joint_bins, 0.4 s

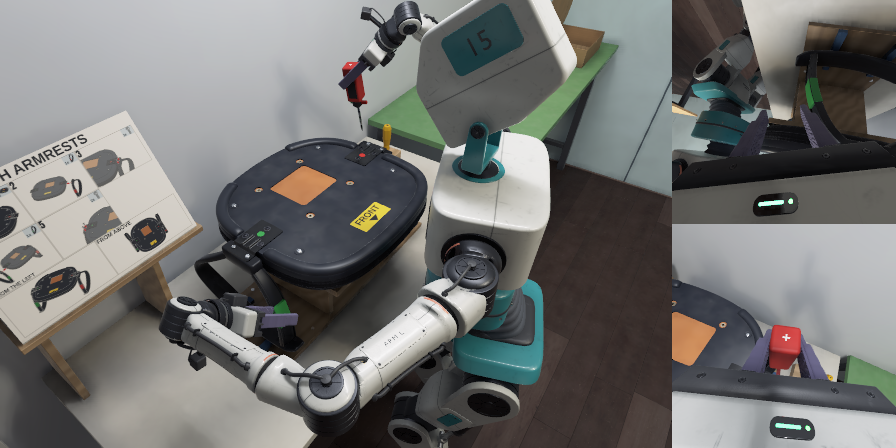R joints 125 74 -79 113 83 -101 37, 467 -403 486, 65 -15 -74, -10 -99 12, 42. L joints 87 61 -89 78 137 -97 103, 420 263 241, -36 -66 -66, 93 -22 -28, 60. Torso joints 329. Base. Camera 86 816 1057, 25 -71 -66, -95 -31 -3

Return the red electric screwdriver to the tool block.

103 181 120 144 109 168 112 63 128 128 128 128 128 128 128 120 128 128 128 128
